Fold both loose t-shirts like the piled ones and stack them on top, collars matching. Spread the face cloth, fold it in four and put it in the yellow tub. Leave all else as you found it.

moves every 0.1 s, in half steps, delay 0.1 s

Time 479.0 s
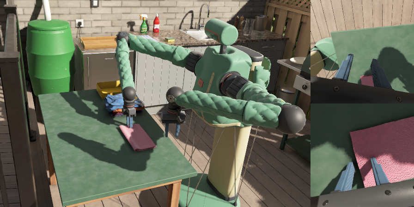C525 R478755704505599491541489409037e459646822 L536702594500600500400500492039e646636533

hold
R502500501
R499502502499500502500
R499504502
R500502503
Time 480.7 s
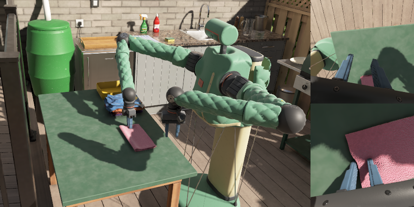C525 R478757702506599485540484410023e459648823 L536702594500600500400500492039e645636533

R502502497491500495495
R502502497488500496500
R502502497487500494495
R504502498487500494500
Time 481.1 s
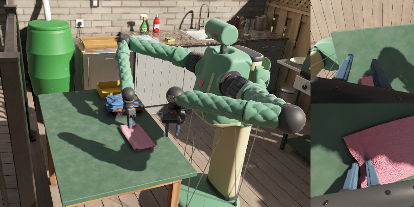C525 R479757701509597479540477411016e460651827 L536702594500600500400500492039e645636533

R504502498488500496495
hold
R502502501
hold
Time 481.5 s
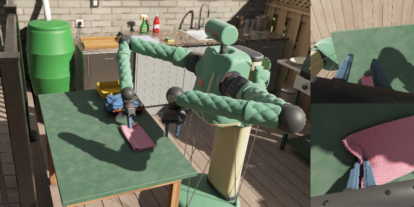C525 R479757701512595472539469413007e462653832 L536702594500600500400500492039e646636533

hold
hold
hold
hold
R502500501
R502502501
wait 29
R502500501
hold
R502502501
hold
hold
hold
hold
hold
hold
hold
R502504501
R502502501
hold
hold
hold
hold
hold
hold
hold
hold
hold
R503486500506500502500
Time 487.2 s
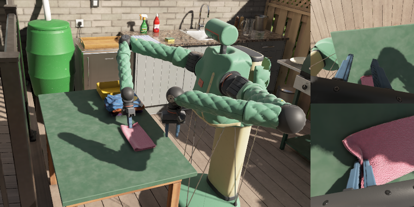C525 R479757701512595471539469413007e462654832 L536702594500600500400500492039e645636533

R504474495512500504500
R507462488517498508500
R510454485519500508500
R512450482518500506500
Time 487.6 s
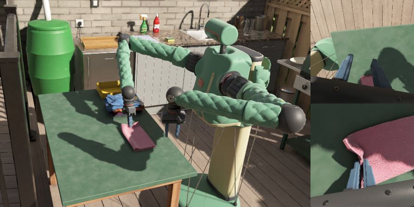C525 R479753700510597478540476412006e460650827 L536702594500600500400500492039e646636533

R511456483515500507500e485458442
R508468486511500506500e488466450
R506476489508500503500
R504488495504500501500
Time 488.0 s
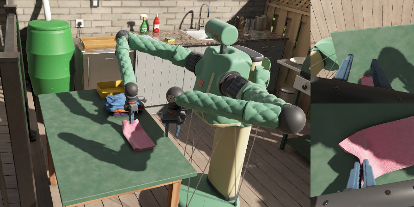C525 R481744696505599489541488410006e458641817 L536702594500600500400500492039e645636533

hold
R502498501
hold
hold
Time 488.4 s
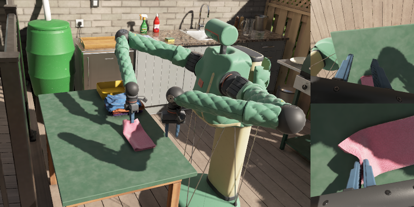C525 R482743695505599491541490409006e458639814 L536702594500600500400500492039e645636533

hold
R502486497503500502500
R506474492505500504500
R510464485509500505500
R512462479511500506500
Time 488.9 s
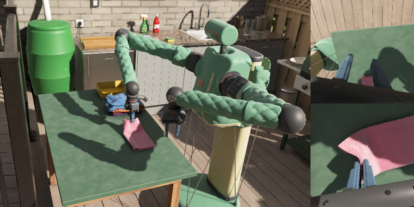C525 R482740694503600492541492409006e457637812 L536702594500600500400500492039e646636533

R513462474511500506500
R515464471512500504500e493466428
R515470468513500506500
R516476467515500507500
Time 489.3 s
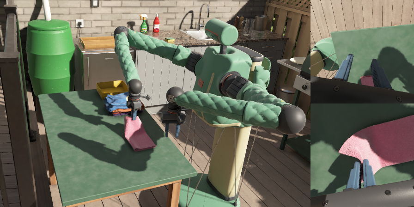C525 R485733688500600500541500409006e456630801 L536702594500600500400500492039e646636533

R519480464515500507500
R518482461515500507500
R518488461513500506500
R519492459513500506500e502484404
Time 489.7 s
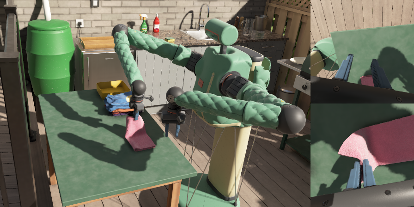C525 R488729680495599511541512410006e456624785 L536702594500600500400500492039e645636533

R521496461515500507500
R521500461514500508500
R519504459514500508500
R518506461515500507500
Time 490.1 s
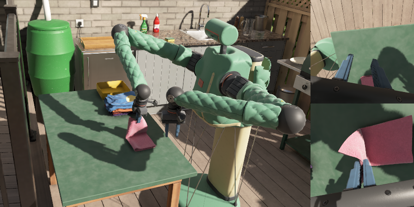C525 R492729672490597521540523411006e457620766 L536702594500600500400500492039e645636533

R517510465513500506500
R515512471512500504500
R512510479509500505500
R510508485508500503500
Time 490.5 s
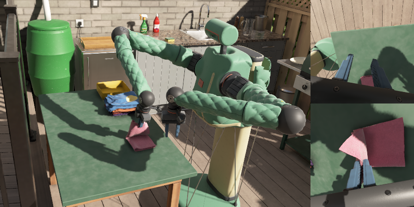C525 R496731664486594531539534414006e459621750 L536702594500600500400500492039e645636533

R506504492503500502500
hold
R500496503
hold
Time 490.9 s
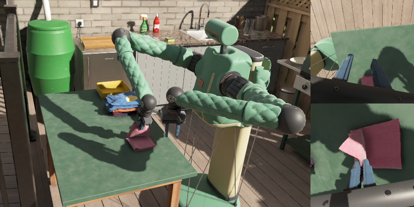C525 R497733661484593534538537415006e460621745 L536702594500600500400500492039e645636533

hold
hold
R504504495506500502500e506504469
R506510489509500505500
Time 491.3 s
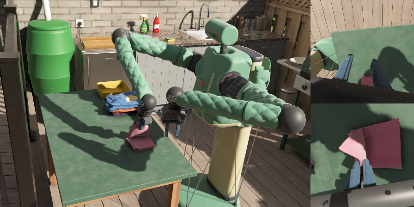C525 R497733661484593534538537415006e460621745 L536702594500600500400500492039e645636533

R509516482513500506500
R512520479515502507500
R512524479518502506500
R512526479518500506500
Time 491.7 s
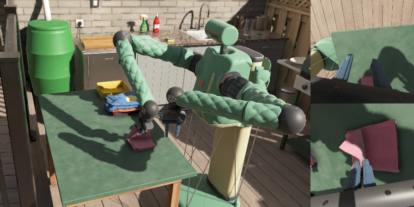C525 R499737657481588543536547419006e463622734 L536702594500600500400500492039e645636533

R511526480517500508500
R508526483514500508500
R510528485515500507500
R510530485513500506500
